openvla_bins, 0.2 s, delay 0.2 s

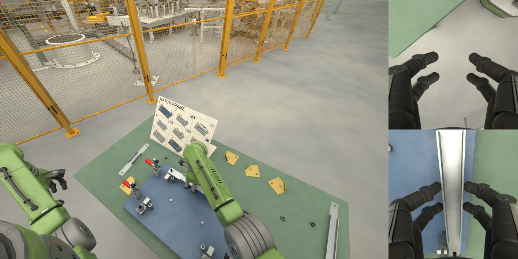R 7 270 777, 1 72 69, 55 -58 60, 32, tips 19 -24 146, 18 23 145, -18 23 146, -18 -24 146. L -530 258 614, 1 71 70, 35 66 -67, 45, tips 18 31 146, 18 -30 146, -18 -31 146, -18 31 146. Base. Camera 1675, 0 -71 -70

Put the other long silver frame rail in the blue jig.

129 124 124 128 128 128 90 128 129 128 128 128 128 128 128 128 128 128 128 128 128 128 128 128 128 92 128 128 128 128 128 128 128 128 128 128 128 128 128 128 128
